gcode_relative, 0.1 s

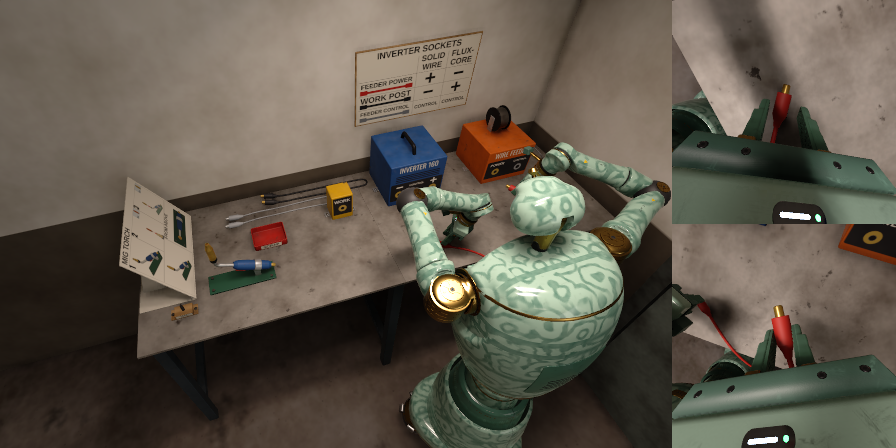R 475 -274 1017, 35 21 -91, 50 -86 -1, 23. L 455 -3 873, 21 31 -93, 81 -58 -1, 40. Base. Camera -344 649 2020, 65 -18 -74, -30 -95 -3

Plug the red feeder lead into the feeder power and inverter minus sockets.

T1 G91 G1 X0.0 Y0.0 Z0.0 A0.0 B0.0 C0.0 S0.0
T2 G91 G1 X-0.5 Y0.2 Z-8.7 A0.0 B0.0 C-0.4 S39.7
